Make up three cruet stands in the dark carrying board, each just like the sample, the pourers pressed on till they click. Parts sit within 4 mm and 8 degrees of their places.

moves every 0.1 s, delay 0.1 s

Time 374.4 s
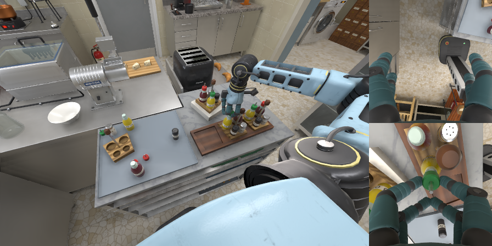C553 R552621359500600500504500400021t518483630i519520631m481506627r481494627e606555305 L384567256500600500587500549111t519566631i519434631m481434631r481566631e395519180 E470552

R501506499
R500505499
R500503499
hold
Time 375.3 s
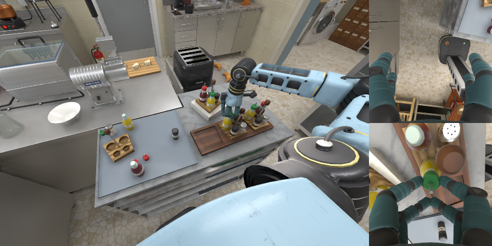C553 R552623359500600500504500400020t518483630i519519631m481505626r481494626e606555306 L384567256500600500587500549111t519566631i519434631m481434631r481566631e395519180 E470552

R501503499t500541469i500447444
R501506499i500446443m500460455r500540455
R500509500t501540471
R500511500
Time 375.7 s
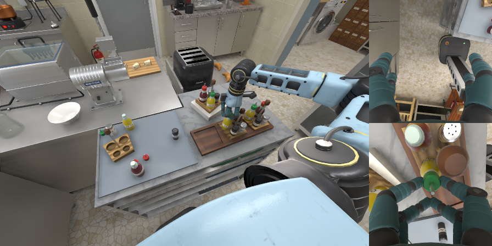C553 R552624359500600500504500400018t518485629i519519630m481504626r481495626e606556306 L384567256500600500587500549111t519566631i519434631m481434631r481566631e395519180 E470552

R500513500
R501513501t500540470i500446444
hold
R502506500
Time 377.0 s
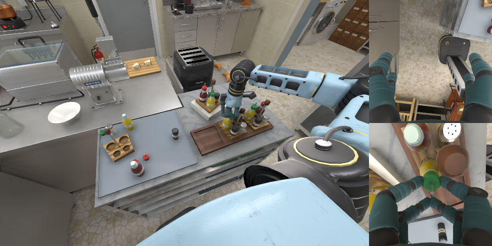C553 R552624359500600500504500400018t520484628i519519630m481504626r481495626e606556306 L384567256500600500587500549111t519566631i519434631m481434631r481566631e395519180 E470552

Rt500498500i500502500m500502500r500498500
R500498499t500496500i500504500m500504500r500496500
R501497499t500489501i500510500m500515502r500484502
R501494499t500473501i500525500m500530504r500470504
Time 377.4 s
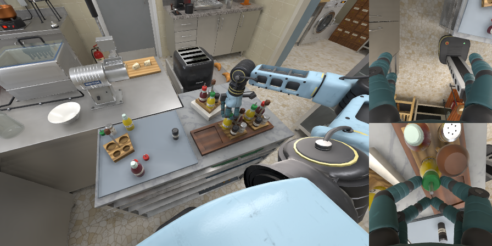C553 R552624359500600500504500400025t519481629i519522630m481507627r481493627e606556306 L384567256500600500587500549111t519566631i519434631m481434631r481566631e395519180 E470552

R501486499t500477501i500519500m500529504r500471504
R500476499t500487500i500512500m500522502r500478502
R497466498500497500500t499498501m500512501r500488501
R492462495500492500500
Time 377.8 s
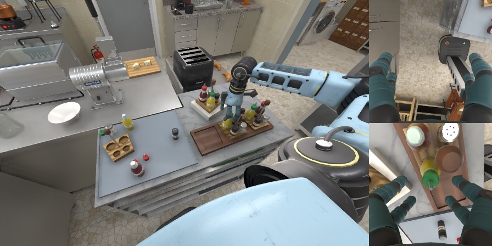C553 R552621359500600500504500400067t519457630i519541631m481535631r481465631e606555305 L384567256500600500587500549111t519566631i519434631m481434631r481566631e395519180 E470552

R481473491500481500500
R472488487500471500500m500502500
R466501484500463500500r500499500
R464507484500460500500
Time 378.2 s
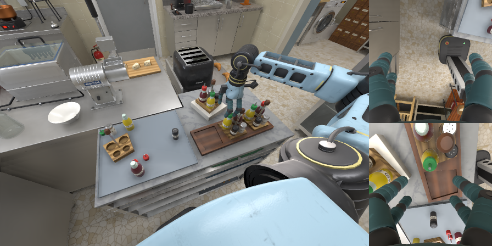C553 R547611357500600500521500402067t518458631i519541631m481541631r481459631e605555307 L384567256500600500587500549111t519566631i519434631m481434631r481566631e395519180 E470552

R464510483500459500500
R465510483500459500500e484509518
R465510483500458500500
R465510483500458500500
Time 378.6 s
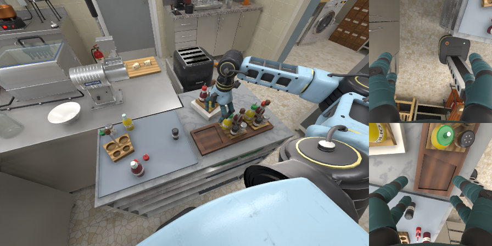C553 R534615351500600500566500425067t518458631i519541631m481541631r481459631e599559313 L385567256500600500587500549111t519566631i519434631m481434631r481566631e395519180 E470552

R465510483500458500500
R465510484500459501500
R466510484500459501500
R466510484500459501500
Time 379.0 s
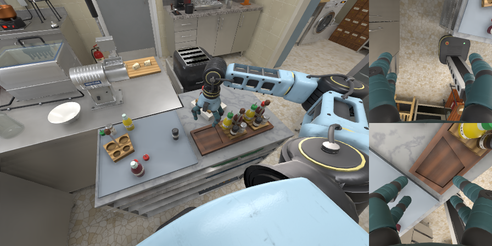C553 R522618346500600500593500464067t518458631i519541631m481541631r481459631e593563319 L385567256500600500587500549111t519566631i519434631m481434631r481566631e395519180 E470552

R466510483500459500500
R465510483500459500500
R465510483500458500500
R465510484500458501500
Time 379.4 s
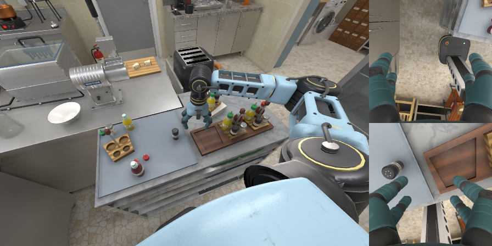C553 R511621341501600500599499510067t518458631i519541631m481541631r481459631e584568324 L385567256500600500587500549111t519566631i519434631m481434631r481566631e395519180 E470552

R466509484500458501500
R466509484500459501500
R466509484500459500500
R465510484500459501500
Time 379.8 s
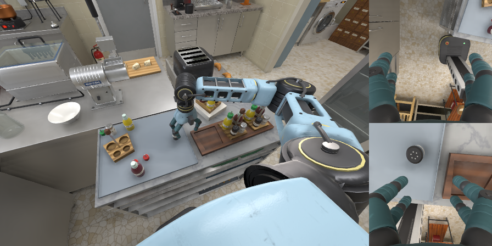C553 R499625336500600500584500555067t518458631i519541631m481541631r481459631e574571328 L385567256500600500587500549111t519566631i519434631m481434631r481566631e395519180 E470552

R465510484500459501500e466505509
R466510484500459501500
R466510484500458500500
R466510484500458500500
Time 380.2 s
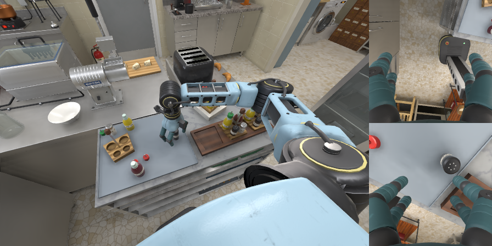C553 R488628331500600500550500587067t518458631i519541631m481541631r481459631e563573331 L385567256500600500587500549111t519566631i519434631m481434631r481566631e395519180 E470552

R466509484500458501500
R466509483500459501500
R466510483500459501500
R466510484500459501500
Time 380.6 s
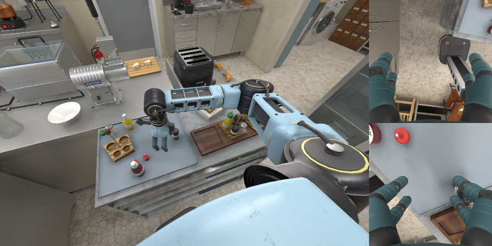C553 R478631327501600500511500599067t518458631i519541631m481541631r481459631e554574332 L385567256500600500587500549111t519566631i519434631m481434631r481566631e395519180 E470552

R466512484500458501500
R467513485500460501500
R473516487500468501500
R481516490500478501500
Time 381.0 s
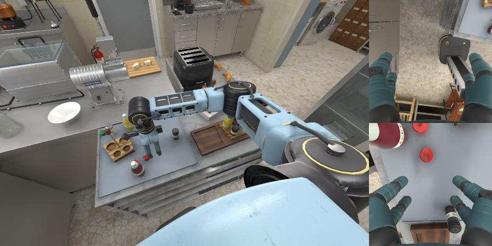C553 R466635322501600500464500593067t518458631i519541631m481541631r481459631e542575331 L385567256500600500587500549111t519566631i519434631m481434631r481566631e396519180 E470552

R490512494
R497506497500495501500
hold
hold
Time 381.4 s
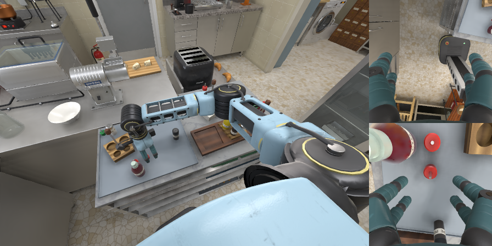C553 R461639320500600500447500585067t518458631i519541631m481541631r481459631e537577330 L385568256500600500587500549111t519566631i519434631m481434631r481566631e396519180 E470552

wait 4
R502500500
hold
R502500500
hold
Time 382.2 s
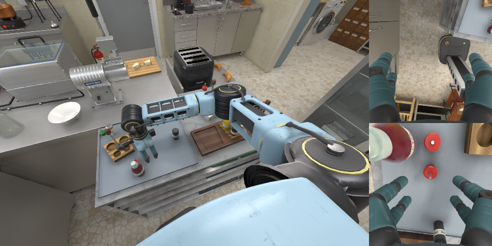C553 R461640320500600500447500585067t518458631i519541631m481541631r481459631e537577330 L385567256500600500587500549111t519566631i519434631m481434631r481566631e396519180 E470552

R502499500
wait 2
R502513500t500511500i500487501m500488500r500512500
R502525500
R502530500t500511500i500488500m500488500r500512500
R502525499t500512500i500488500m500488500r500512500
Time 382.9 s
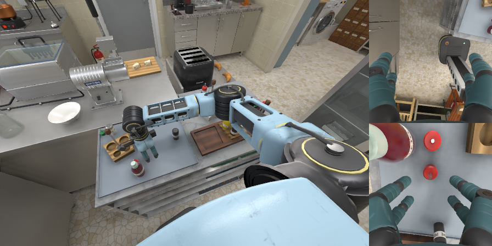C553 R461644320500600500447500585048t518467632i519532632m481533631r481468631e537579329 L385567256500600500587500549111t519566631i519434631m481434631r481566631e396519180 E470552

R501515499501500500500t500513500i500487500m500488500r500512500
Rt500513500i500487500m500488500r500513500
Rt500503499i500497499m500497499r500503499
Rt500506498i500491497m500491497r500509497
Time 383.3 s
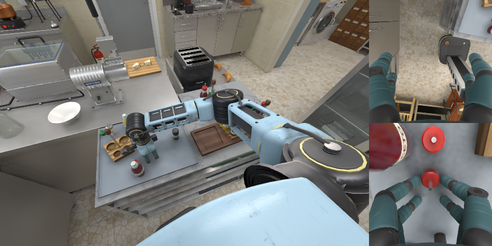C553 R461649320500600500447500585025t518480632i519520632m481521631r481479631e536580328 L385567256500600500587500549111t519566631i519434631m481434631r481566631e396519180 E470552

R502500500t500510495i500484493m500486494r500514494
R502498500t500513495i500480492m500482493r500518493
R502490500
R504477501t500512496i500480492m500492497
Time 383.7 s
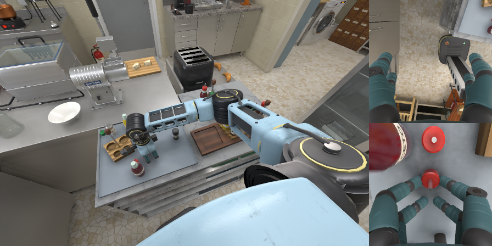C553 R462649320500600500447500585021t518482630i519519631m481509627r481492627e536580329 L385568256500600500587500549111t519566631i519434631m481434631r481566631e396519180 E470552

R513459505
R525444509
R540439516500501500500
R553441521499503500500
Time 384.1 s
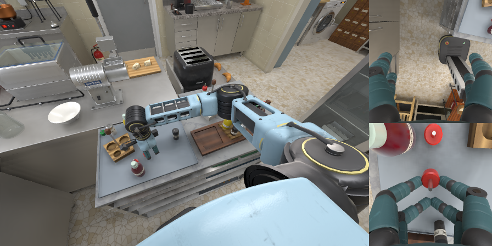C553 R465639321500600501447499585021t518482630i519519631m481506626r481494626e541576331 L385568256500600500587500549111t519566631i519434631m481434631r481566631e396519180 E470552

R563449525499504499500
R570456528499505499500
R574464529500505499500
R577470531500506499500
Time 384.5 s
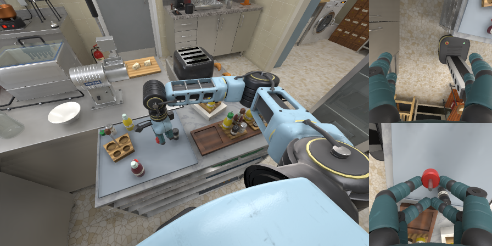C553 R485620330499600500451499587021t518482630i519519631m481506626r481494626e565566332 L385567256500600500587500549111t519566631i519434631m481434631r481566631e395519180 E470552

R579476531500506499500
R580480532500506499500
R581483532500506499500
R581485532500506499500
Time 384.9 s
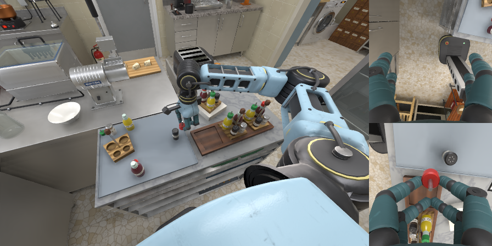C553 R510612340499600500456499590021t518482630i519519631m481506626r481494626e588560323 L385567256500600500587500549111t519566631i519434631m481434631r481566631e395519180 E470552

R581486532500505499500
R581486532500505499500
R581486531500505499500
R581486532500506499500
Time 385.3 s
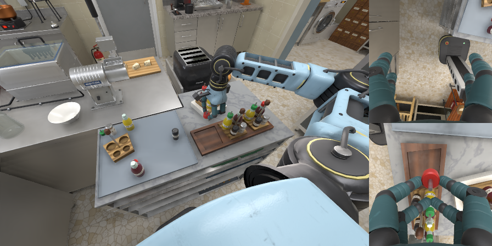C553 R532608349499600500461499592021t518482630i519519631m481506626r481494626e600556313 L384567256500600500587500549111t519566631i519434631m481434631r481566631e395519180 E470552

R581487532500506499500
R580489532500506499500
R574496529500505499500
R564507524500504499500
